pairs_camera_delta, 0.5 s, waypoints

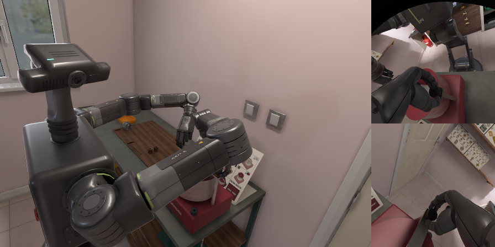R 135 193 846, -9 90 43, 69 37 -63, 27, tips 15 26 124, 24 67 126, 6 69 126, -10 40 66, -21 39 59. L -21 95 1021, -7 91 41, 26 -38 89, 27, tips 15 -25 124, 24 -67 125, 6 -68 125, -10 -40 66, -22 -39 60. Base. Camera 812, 8 -90 -43

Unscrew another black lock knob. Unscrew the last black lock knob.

R: position x=-1 y=+0 z=+0 rotation rx=+0.1 ry=-3.7 rz=-1.6 grip=-19 thumb thumb_x=+2 thumb_y=+21 thumb_z=-6 index index_x=-2 index_y=-13 index_z=-4 middle middle_x=+0 middle_y=-11 middle_z=-4 ring ring_x=+0 ring_y=+0 ring_z=-3 little little_x=+1 little_y=+0 little_z=-3 | L: position x=+0 y=+0 z=+0 rotation rx=+1.2 ry=-3.8 rz=-1.2 grip=-19 thumb thumb_x=+2 thumb_y=-22 thumb_z=-6 index index_x=-1 index_y=+10 index_z=-3 middle middle_x=-1 middle_y=+10 middle_z=-4 ring ring_x=+0 ring_y=+0 ring_z=-3 little little_x=+1 little_y=-1 little_z=-2
